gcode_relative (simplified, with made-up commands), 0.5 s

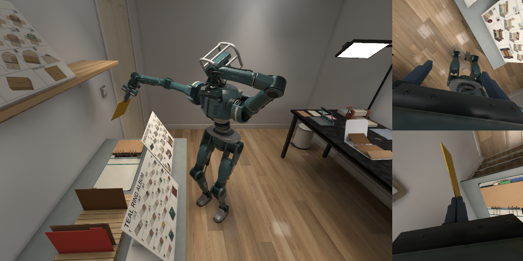R 477 -597 1150, 43 -28 -86, -50 72 -48, 1. L 313 163 1270, 0 0 -100, 0 -100 0, 110. Base. Camera 989 757 1649, -60 -63 -50, -73 69 2

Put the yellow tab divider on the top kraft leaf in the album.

T1 G91 G1 X18.7 Y43.7 Z-39.2 A32.0 B-6.1 C-17.7 S0.3
